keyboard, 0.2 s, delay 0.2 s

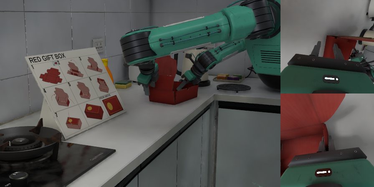R 200 365 1933, -56 72 40, 58 0 81, 9. L 43 327 1726, 11 78 62, 46 -59 66, 44. Base. Camera 400, 0 20 98, 100 0 0

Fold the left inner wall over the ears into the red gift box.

R> x9 L> d12 f4 w16 q1 j2
